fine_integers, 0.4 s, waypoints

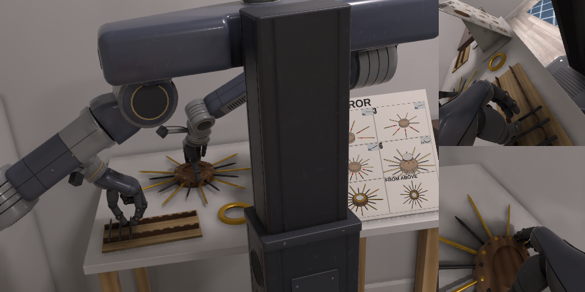R 542 83 831, 0 0 -100, 100 3 0, 96, tips 16 -17 120, 21 111 122, 4 111 124, -13 106 122, -28 102 104. L 303 287 846, 0 0 -100, 7 100 0, 10, tips 15 -34 124, 23 -59 126, 7 -60 125, -10 -40 66, -21 -39 59. Base. Camera -773 248 1479, 90 -17 -40, -22 -97 -9
54153,8338,83090,-21851,-22523,-30,9600,1579,-1697,12049,2116,11142,12155,392,11102,12366,-1282,10613,12217,-2830,10168,10365,30260,28660,84637,-1096,-31374,-23,1010,1481,-3429,12439,2345,-5909,12581,667,-5969,12526,-970,-3995,6569,-2092,-3904,5943,0,0,0

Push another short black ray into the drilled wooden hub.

54199,8307,82948,-21860,-22522,-4,9600,1374,-600,12248,2102,9947,12587,394,10337,12515,-1262,10427,12236,-2833,10174,10362,30299,28651,82909,-1087,-31379,-20,1006,1479,-3439,12439,2350,-5930,12586,669,-5975,12524,-977,-4011,6560,-2104,-3933,5911,13,-18,-3
